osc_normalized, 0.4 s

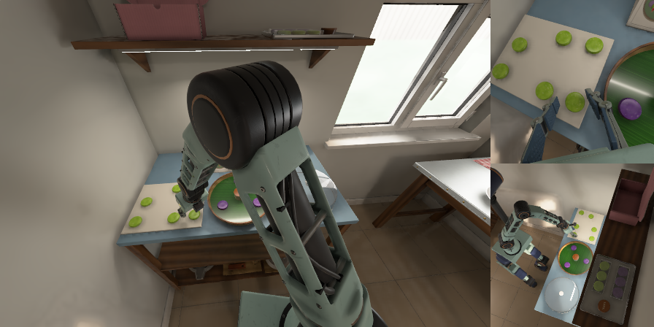R 376 418 63, 26 32 -91, 76 -64 0, 63. Camera 4 144 673, 74 8 -66, 11 -99 0

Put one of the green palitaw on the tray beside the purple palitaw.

[-0.005, -0.006, -0.030, 0.000, 0.000, 0.000, 0.08]
